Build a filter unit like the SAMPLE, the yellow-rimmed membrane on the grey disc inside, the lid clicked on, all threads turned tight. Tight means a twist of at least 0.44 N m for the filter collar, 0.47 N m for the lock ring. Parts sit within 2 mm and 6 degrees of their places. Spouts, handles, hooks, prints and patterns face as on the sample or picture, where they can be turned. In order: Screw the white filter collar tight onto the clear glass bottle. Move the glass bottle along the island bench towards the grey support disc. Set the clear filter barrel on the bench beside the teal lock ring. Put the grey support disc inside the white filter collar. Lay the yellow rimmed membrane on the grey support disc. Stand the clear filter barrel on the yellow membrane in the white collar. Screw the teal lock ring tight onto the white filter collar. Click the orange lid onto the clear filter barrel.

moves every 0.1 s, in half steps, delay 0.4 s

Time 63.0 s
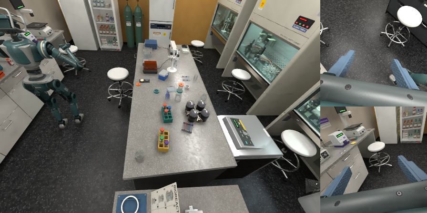C547 R189710717450521584586500551100e263735624 L093704703554571546565500424080e022672616

B547505486
B550506484
B554506483
B558506482
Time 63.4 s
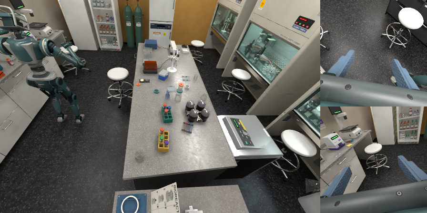C547 R190710730453521586588500548100e261735635 L093704720555571544563500422080e019672635

B561506482
B563507481
B566507480
B568507479
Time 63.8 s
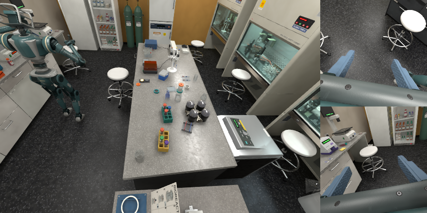C547 R192710750457521588590500544100e259735652 L095704745557571542559500419080e017672663

B570507478
B571507478
B572508478
B573508477
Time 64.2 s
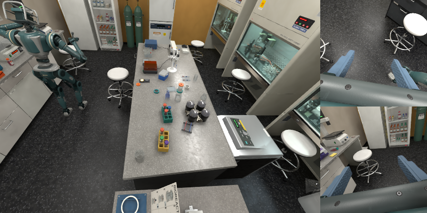C547 R196710775462521590592500539100e257735673 L099704775559571538554500416080e016672699

B574508477
B574507477
B573507478
B573507478
